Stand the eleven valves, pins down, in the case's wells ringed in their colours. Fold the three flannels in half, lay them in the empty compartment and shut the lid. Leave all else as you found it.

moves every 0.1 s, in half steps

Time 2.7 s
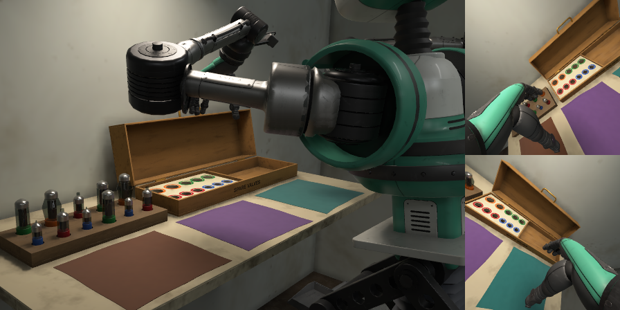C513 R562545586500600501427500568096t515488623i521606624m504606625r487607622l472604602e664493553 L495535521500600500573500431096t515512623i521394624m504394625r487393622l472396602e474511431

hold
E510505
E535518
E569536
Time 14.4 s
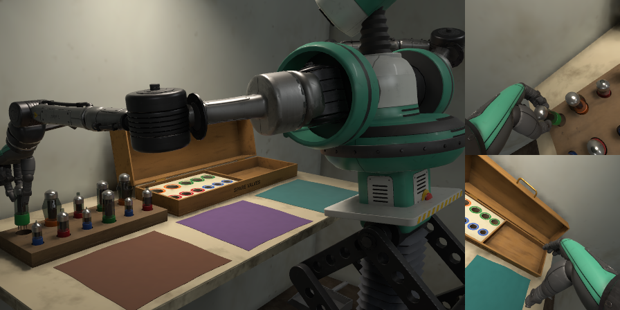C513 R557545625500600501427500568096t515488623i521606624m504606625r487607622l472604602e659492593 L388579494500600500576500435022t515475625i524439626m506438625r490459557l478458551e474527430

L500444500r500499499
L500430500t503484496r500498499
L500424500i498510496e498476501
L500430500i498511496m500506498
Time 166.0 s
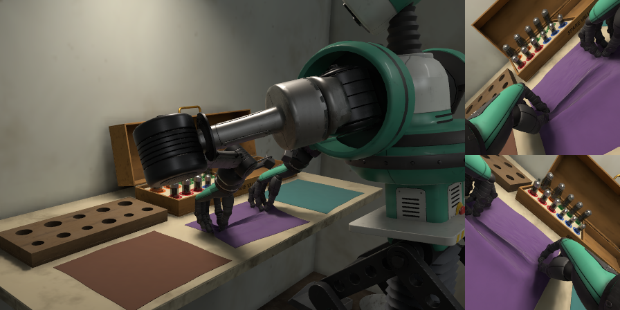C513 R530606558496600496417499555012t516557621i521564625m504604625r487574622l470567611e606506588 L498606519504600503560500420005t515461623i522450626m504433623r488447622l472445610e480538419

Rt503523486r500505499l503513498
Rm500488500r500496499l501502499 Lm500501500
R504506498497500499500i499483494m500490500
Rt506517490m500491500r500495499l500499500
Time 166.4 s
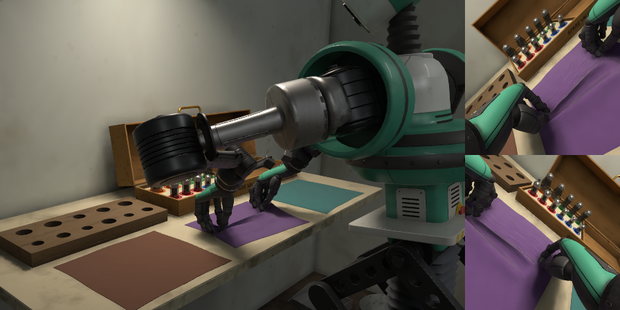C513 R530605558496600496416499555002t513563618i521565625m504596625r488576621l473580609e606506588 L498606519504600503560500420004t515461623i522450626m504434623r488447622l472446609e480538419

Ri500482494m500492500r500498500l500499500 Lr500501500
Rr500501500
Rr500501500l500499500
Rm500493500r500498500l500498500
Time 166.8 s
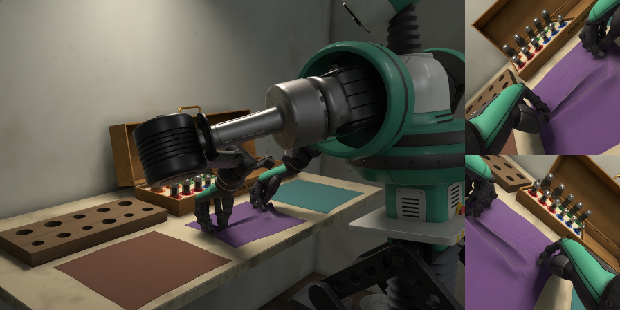C513 R530606558496600496416499555000t513569615i522557623m504593625r488574621l472579609e606506588 L498606519504600503560500420004t515461623i522450626m504434623r488448622l472446609e480538419

Rt506511493i498489496r500496500
Rt502479509i499505502m500500501r500499501l500498500
Ri499502503r500496501l500495500
Rr500496500
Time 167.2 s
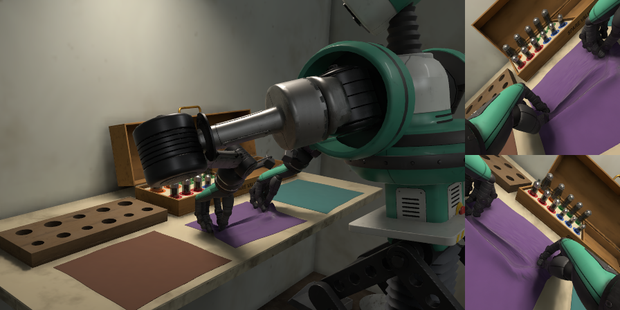C513 R530606558496600496416499555001t511560619i521558624m504594625r488571622l472576609e606506588 L498605519504600503560500420004t515461623i522450626m504434623r488448622l472446609e480538419

Ri500499501r500495500l500495500
Ri500496500r500495500l500495500
Ri500495500r500495500l500495500
Ri499495500r500495500l500495500
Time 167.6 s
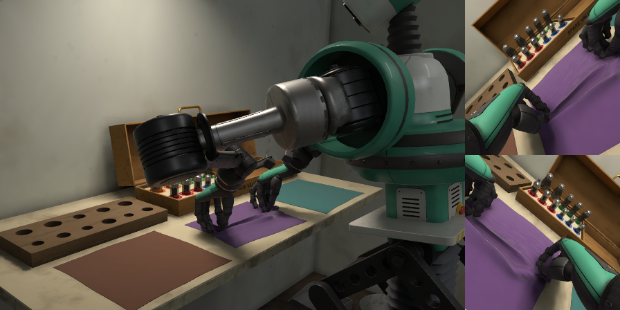C513 R530606558496600496416499555012t513548624i522556626m504594625r488565622l472569609e606506588 L498605519504600503560500420004t515460623i522450626m504434623r488448622l472446609e480538419

Ri499494499r500495500l500495500
Ri500493499r500495500l500495500
Ri500493498r500495500l500494500
Rt503504499r499500500l500499500
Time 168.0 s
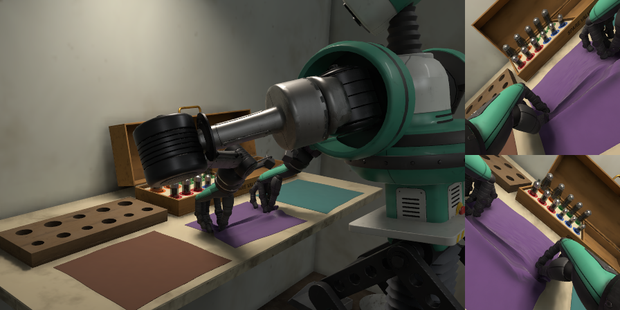C513 R530606558496600496416499555012t512546625i522552626m504594625r488558622l472562609e606506588 L498605519504600503560500420004t515460623i522450626m504434623r488448622l472446609e480538419

Rt504518494i498490496m500495500r500508500l501506500
Rt506530486i498484493m500491500
Rt508535481i498480490m500489499
Rt509530483
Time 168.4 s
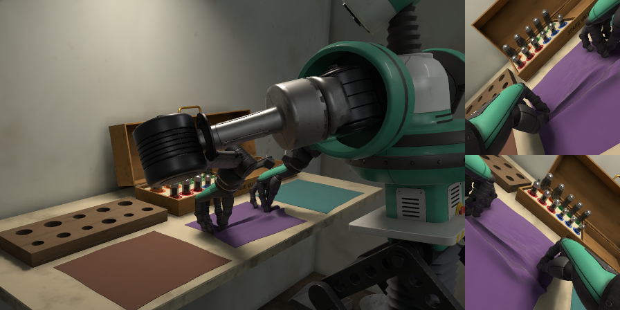C513 R530606558496600496416499555000t508557621i518551625m504591625r488566622l473568609e606506588 L498606519504600503560500420004t515461623i522450626m504434623r488448622l472446609e480538419

Rt511525486m500491500
Rt510520488r500499500
Rt506483508i501501502m499500501r500495500l500495500
Rr500495500
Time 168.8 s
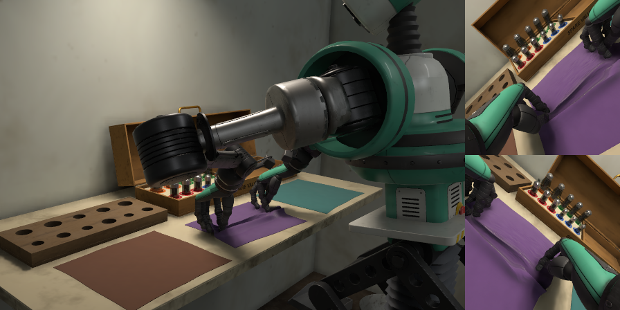C513 R530606558496600496416499555000t509562618i520547624m504587625r488565622l473567609e606506588 L498606519504600503560500420004t515460623i522450626m504434623r488448622l472446609e480538419

Rt506488505i501500500m500499500r500499500l500499500
Rt507509497i499494497m500494500l500501500
Rt506495502i500499500m500497501r500497500l500497500
Rm500495500r500494500l500495500
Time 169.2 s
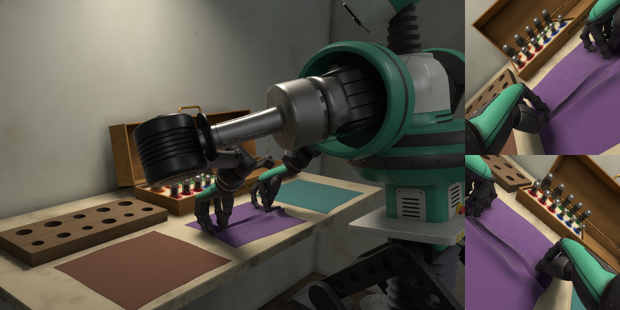C513 R530606558496600496416499555000t509554622i521547624m504588625r488563622l473565609e606506588 L498606519504600503560500420004t515460623i522450626m504434623r488448622l472446609e480538419

Rt507503499i500495498m500498500r500499500l500499500
Rt508518492i499489495m500494500
R500500500500500500500t509530484i497484491m500490499 L500500500
Ri499483491
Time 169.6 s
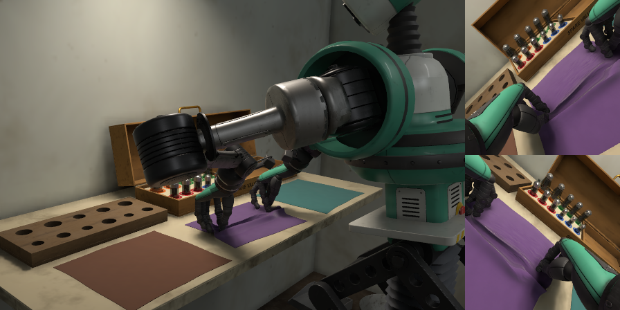C513 R530606558496600496416498555000t508556620i519544623m504584625r488561622l473563609e606506588 L498605519504600503560500420004t515460623i522450626m504434623r488448622l472446609e480538419

Rm500493499
Rt510520489i498486493m500497500r500499500l500499500
hold
R500496500t511518489m500498500r500498500l500498500
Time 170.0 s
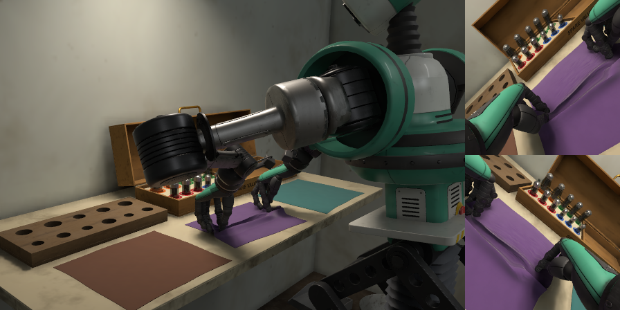C513 R530606558496600496416499555000t508562618i521543623m504577624r488561622l472563609e606507588 L498605519504600503560500420004t515460623i522449626m504434623r488448622l472446609e480538419

R500490500t510509493i499492495m500501500
R500484500t508500498i500498499m500503501
R500480500499500498500t507491502i501503501m500506501
R500478500t506483506i502509504m500507501
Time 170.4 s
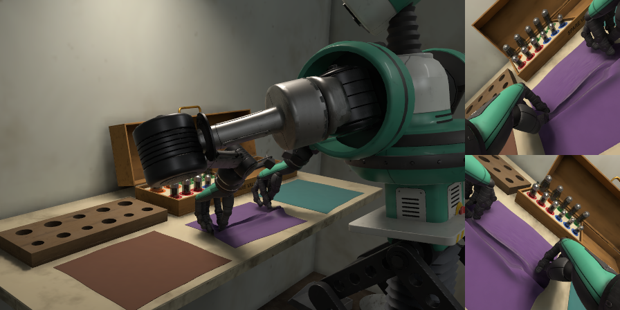C513 R530603558496600496416499555000t509561616i521542622m504579625r488559622l472561609e607504588 L498605519504600503560500420004t515460623i522449626m504434623r488448622l472446609e480538419

R502478499t505485505
R502480499i502508503
R500484500499500498500t503493502
R500488500
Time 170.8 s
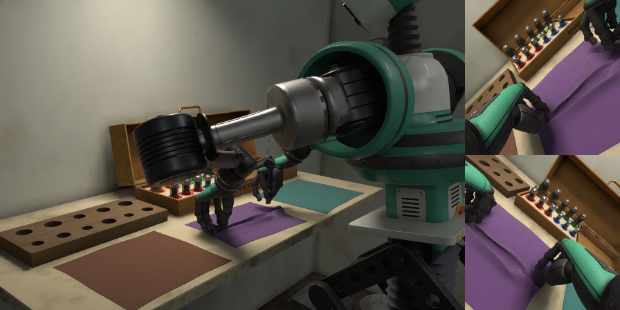C513 R530599557497600495416500555000t511551619i522546624m504584625r488559622l472561609e608501588 L498605519504600503560500420004t515460623i522449626m504434623r488448622l472446609e480538419

hold
R500498500
hold
hold
Rt502496502i502505502
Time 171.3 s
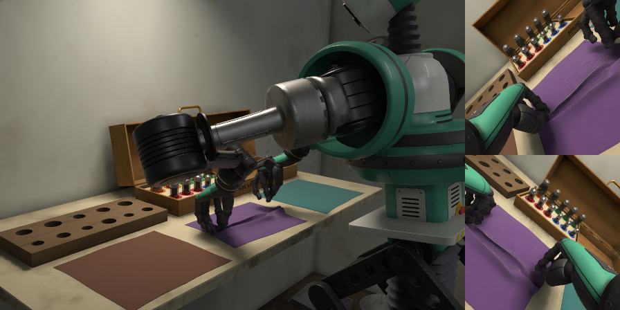C513 R530598558497600495417500555000t511549619i522545624m504584625r488559622l472561609e609501588 L498605519504600503560500420004t515460623i522449626m504434623r488448622l472446609e480538419

hold
hold
Rt502497501
hold
Rt502504499i500498500m500498500
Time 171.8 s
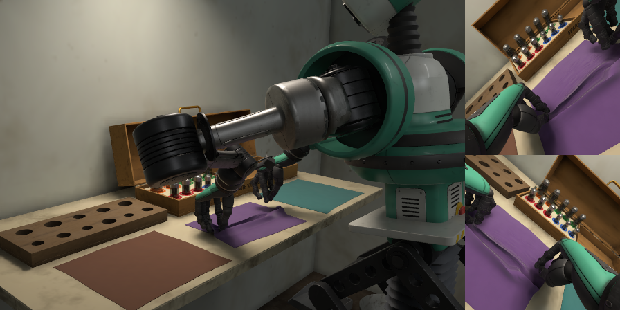C513 R530598557497600495416500555006t512546621i524550626m504584625r488559622l472561609e609501588 L498605519504600503560500420004t515460623i522449626m504434623r488448622l472446609e480538419

Rt503516492i499491496m500495499
Rt505527485i497485493m500491498
Rt503517491i498491496m500495499
Rt503502500i501497499m500501500
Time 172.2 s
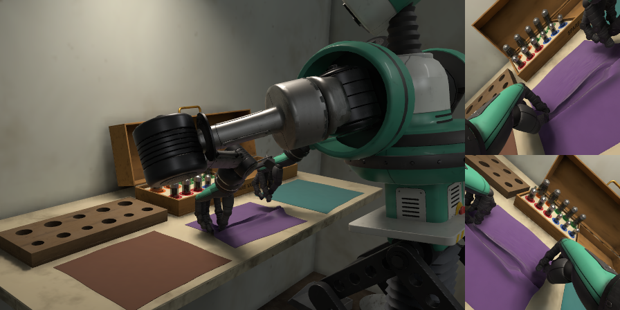C513 R530598557497600495416500555000t510561614i521544623m504577624r488559622l472561609e609501588 L498605519504600503560500420004t515460623i522449626m504434623r488448622l472446609e480538419

Rt504492505i504501501m500506501
Rt501484508i501507503m500507501
hold
hold
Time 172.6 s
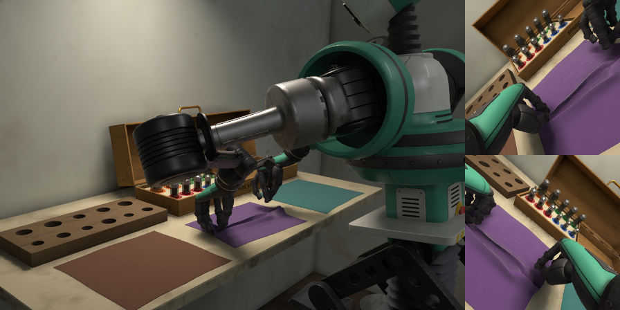C513 R530598557497600495416500555004t511548621i524549625m504584625r488559622l472561609e609501588 L498605519504600503560500420004t515460623i522449626m504434623r488448622l472446609e480538419

hold
Rt502504498i500498499m500499500
Rt503517492i499491496m500495500
Rt505527485i497485492m500491499
Rt503517491i498491495m500495499
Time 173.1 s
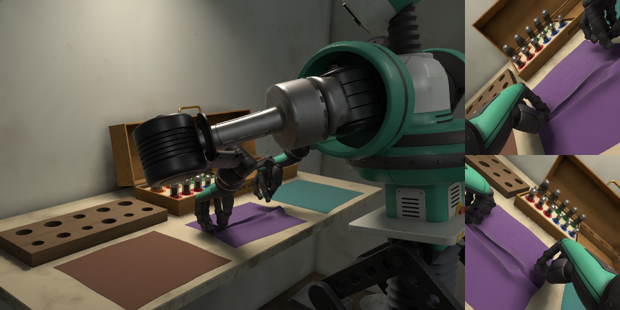C513 R530598557497600495416500555000t511558616i521545623m504579625r488559622l472561609e609501588 L498605519504600503560500420004t515460623i522449626m504434623r488448622l472446609e480538419

Rt502501500i501497499m500501500
Rt504491505i504503501m500505501
Rt501483508i501508503m500506501
hold
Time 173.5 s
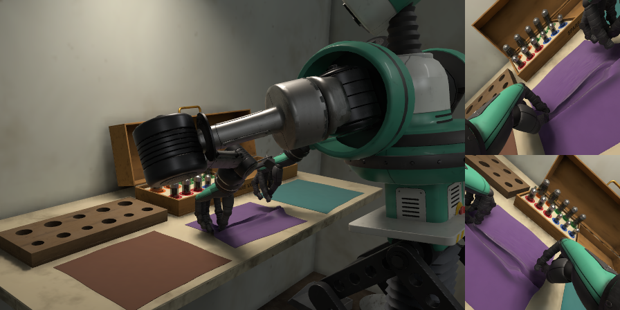C513 R530598557497600495416500555000t512554619i523546623m504582625r488559622l472561609e609501588 L498605519504600503560500420004t515460623i522449626m504434623r488448622l472446609e480538419

hold
Rt501496502
hold
hold
Rt501491503i500507502m500501500r500505500l499505501
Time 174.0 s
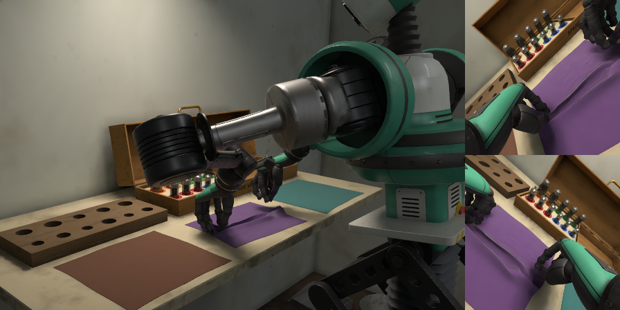C513 R530598557497600495416500555006t512546622i524550625m504584625r488559622l472561609e609501588 L498605519504600503560500420004t515460623i522449626m504434623r488448622l472446609e480538419

Rt501475504i500522503r499517501l499513501
Rt501466502i501531501m500501500r500522500l499519501
Rt501470499i501526499r500516500l500517500
Ri498516498r500511499l502511499
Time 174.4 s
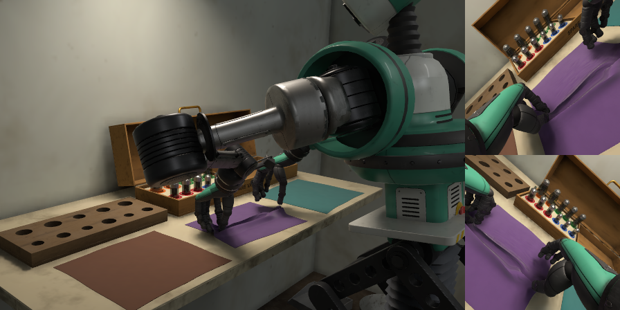C513 R530598557497600495416500555057t513512625i525582626m504585625r487581622l471582611e609501588 L498605519504600503560500420004t515460623i522449626m504434623r488448622l472446609e480538419

Rt501493499l501508498
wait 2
Rt501500500i499500500
Rt501501500
hold
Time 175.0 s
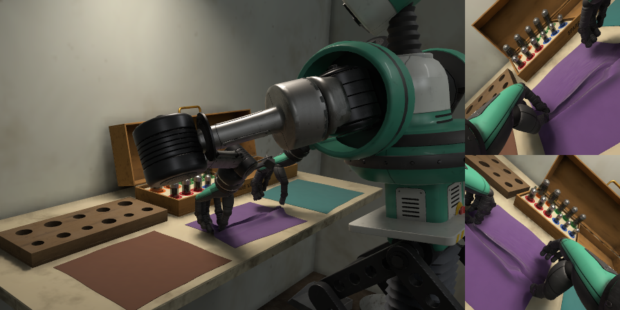C513 R530598557497600495416500555062t515508624i521586625m504585625r487585622l472588609e609501588 L498605519504600503560500420004t515460623i522449626m504434623r488448622l472446609e480538419

hold
R503508497504500498500
R506516493506500498500
R508520492505500496500
R507520495505500496500
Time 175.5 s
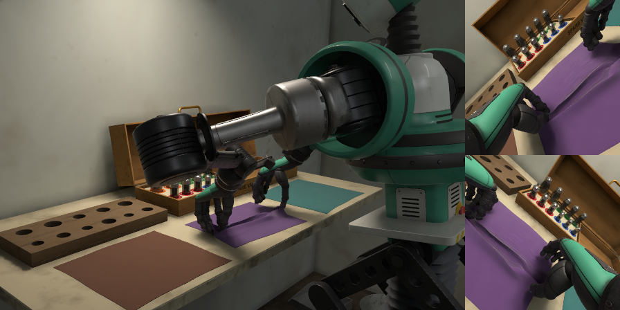C513 R531601556499600498416500555062t515508624i521586625m504585625r487586622l472588609e606502588 L498605519504600503560500420004t515460623i522449626m504434623r488448622l472446609e480538419

R503520497
R501518497
R500514500
R501512502
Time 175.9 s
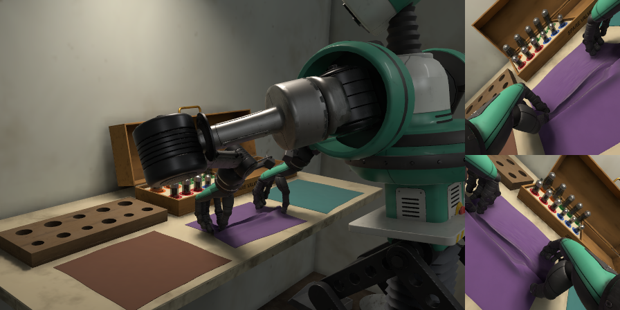C513 R532604556500600499416500555062t515508624i521586625m504585625r487586622l472588609e604504587 L498605519504600503560500420004t515460623i522449626m504434623r488448622l472446609e480538419

R502508499
hold
Rm500501500
R500500500
Rt500504500i500497500m500497500r500497500l501496500
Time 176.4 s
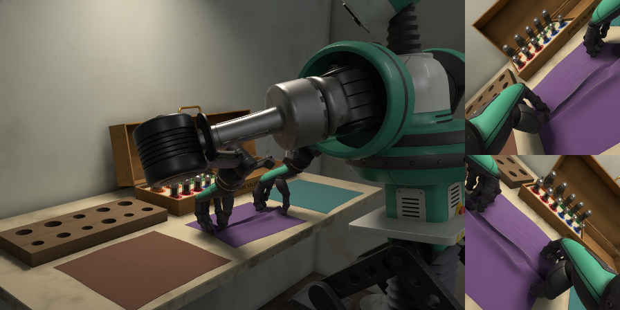C513 R532605556500600499416500555062t515509624i521586625m504585625r487585622l472588609e603505587 L498605519504600503560500420004t515460623i522449626m504434623r488448622l472446609e480538419

Rt500509500i500492500m500491500r500492500l501490500
Rt500512500i500488500m500488500r500488500l500487500
Rt500511500i500488500m500488500r500488500l500488500
Rt500510500i500488500m500488500r500488500l500489500
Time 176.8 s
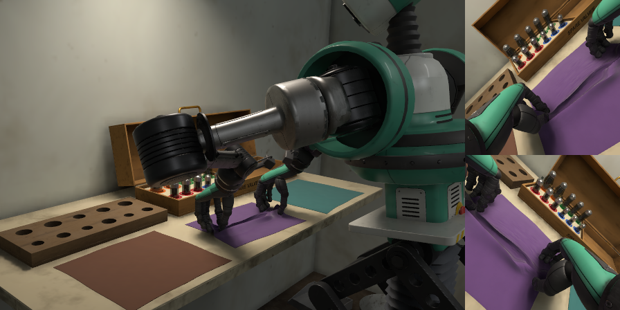C513 R532605556500600499416500555036t515521624i521572626m504573625r487572622l472573609e603505587 L498605519504600503560500420004t515460623i522449626m504434623r488448622l472446609e480538419

Rt500509500i500494500m500493500r500494500l500495500
Rt500504500i500494500m500495500r500495500l500496500
Rt500503500m500496500
Rt500504499i500496499m500498499r500495500l500496500
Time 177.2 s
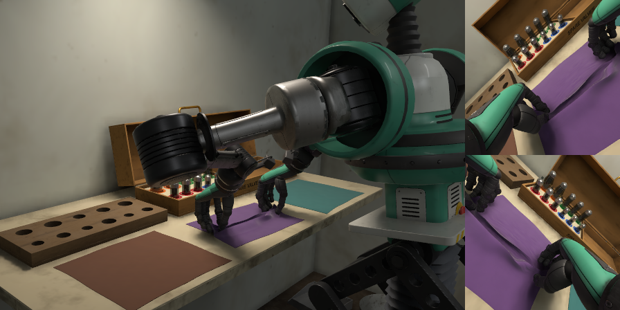C513 R532605556500600499416500555023t515527624i521565626m504566625r487565622l472567609e603505587 L498605519504600503560500420004t515460623i522449626m504434623r488448622l472446609e480538419

Rt501517495i499491497m500495498r500494500l500494500
Rt503525491i499486495m500493497
Rt502517494i499491497
Rt501505499i500497500m500498500r500498500l500498500
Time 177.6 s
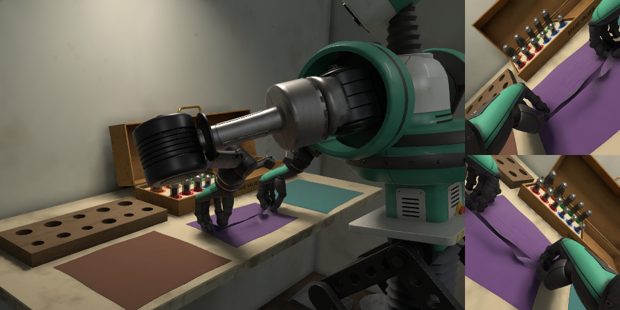C513 R532605556500600499416500555002t516542620i520558623m504560623r487560622l472562609e603505587 L498605519504600503560500420004t515460623i522449626m504434623r488448622l472446609e480538419

Rt500501500i500498500r500498500l500498500
Rt500498501i500499500m500500501r500498500l500498500
Rt499496502i500499501r500497500l500498500
Rt499495502i500501501m500500501
Rl500498500
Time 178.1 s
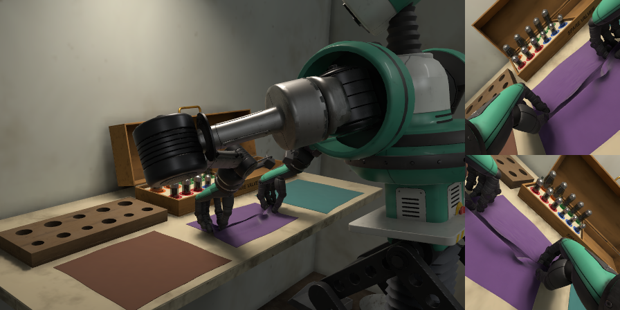C513 R532605556500600499416500555007t515537623i521558625m504560625r487556622l472559609e603505587 L498605519504600503560500420004t515460623i522449626m504434623r488448622l472446609e480538419

Rt500497501r500498500
hold
Rt500498501
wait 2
Rl500499500
Rt501507498i500496499m500497499
Rt502517494i500491497m500495498
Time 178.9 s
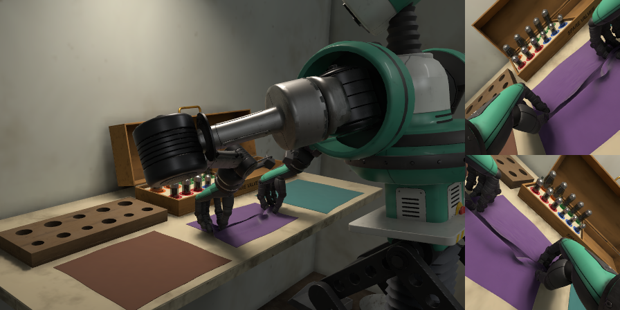C513 R532605556500600499416500555005t516538623i521557624m504559624r487555622l472557609e603505587 L498605519504600503560500420004t515460623i522449626m504434623r488448622l472446609e480538419

Rt503525489i499487495m500493497
Rt502520491m500494498r500499500l501499500
hold
Ri500488496
Rt503520491m500494498r500499500l500499500
Rt503521491
Ri500487495r500498500l500498500
R500498500t502522490m501493498 L500498500
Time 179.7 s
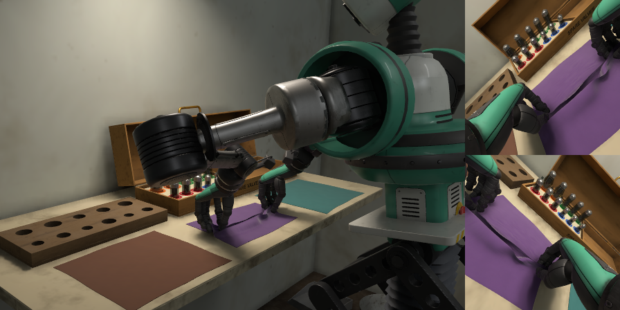C513 R532605556500600499416500555000t516541622i521556625m504556624r487553622l472555609e603505587 L498605519504600503560500420004t515460623i522449626m504434623r488448622l472446609e480538419

R500490500i499486495 L500490500
R500482500r500499499l500499500 L500482500
R500476500t502523490m500493497r500499499 L500478500
R500474500i499486494m500493497r500498500l500499500 L500474500
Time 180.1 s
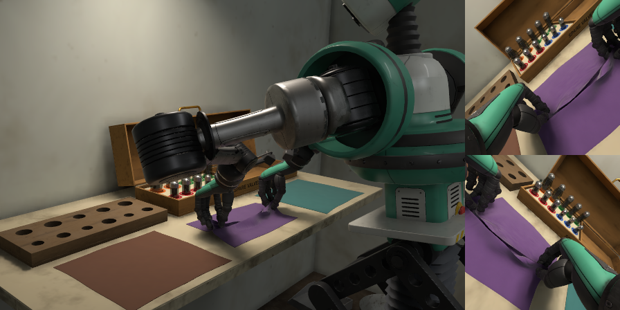C513 R532602556500600499416500555000t516540623i521555625m504556625r487551621l472553609e605503587 L498602519504600503560500420003t514459622i522449626m504434623r488448622l472446609e480537419

R500468500502500499500t502524489i499485494l500499500 L500468500
R498462501m500492497 L499460503
R499452503l500499500 L498450501
R499446503 L500444500
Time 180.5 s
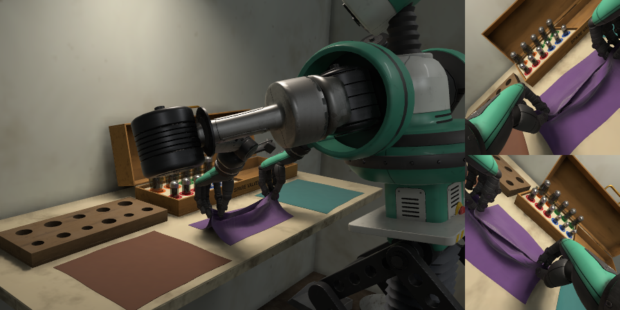C513 R532594556500600500416500555000t516540623i522555625m504555625r487550622l472552609e607498587 L497594519504600503560500420002t514459622i522449626m504434623r488448622l472446609e480534418

R498444501 L500442500
R498444501t502525489e530480500 L498444501
R496442502e531492502 L498444501
R497444503e530488500 L499442503
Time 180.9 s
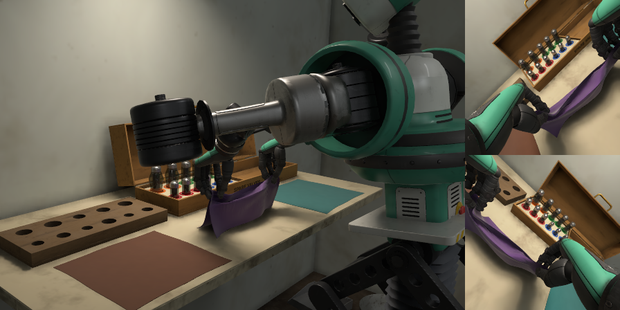C513 R531582557500600500417500555000t516540623i522555625m504556625r487550622l472552609e613493586 L497582519504600503560500420002t514458622i522449626m504434623r488448622l472446609e479530417

R499446503i498484493m501491496r500499500l500499500 L500444500e496476502
R499450503t502525488 L500448500e496476502
R498460501 L500460500
R498474501 L500474500
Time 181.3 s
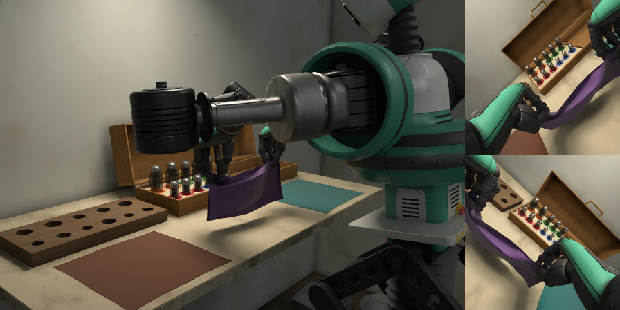C513 R531572557500600500417500555000t517541623i523555625m504556625r487549622l472551609e618489585 L497572519504600503560500420002t514458622i522449626m504434623r488448622l472446609e478526417

R498486501
L498496501
R500500500
hold
